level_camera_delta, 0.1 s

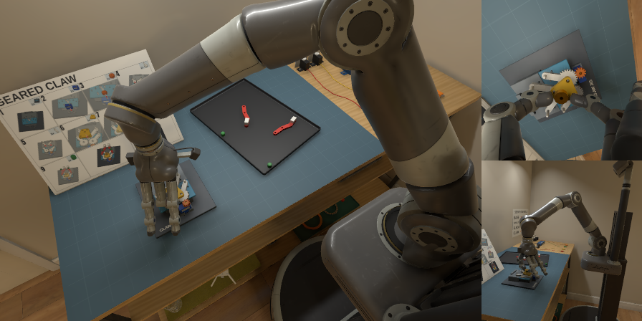R -213 607 361, 1 100 -3, 4 -3 -100, 28, tips 0 -27 158, 30 124 157, 0 24 160, -30 122 159. Base. Camera 1474, -3 80 60, 100 4 0

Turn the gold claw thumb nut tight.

R501500500500451500490t500505500i500500500m500495500r500503497 B500500500
